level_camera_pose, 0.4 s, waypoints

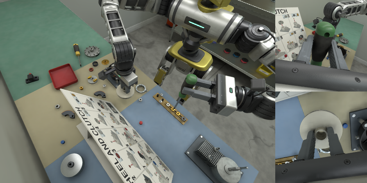R -33 500 350, 0 100 1, -65 0 76, 25. L 165 313 235, -94 6 33, 33 0 94, 31. Base. Camera 594, 4 83 56, 100 -5 0
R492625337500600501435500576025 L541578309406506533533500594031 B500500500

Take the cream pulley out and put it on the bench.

R492639337500600500434500575021 L541578309406506534534501594000
